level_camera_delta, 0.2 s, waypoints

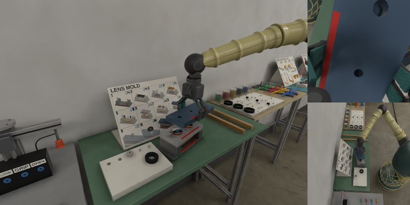R 170 329 641, 0 100 0, -67 0 75, 100. Camera 475, -1 38 92, 100 2 0

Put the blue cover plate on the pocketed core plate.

R469502474500499500488
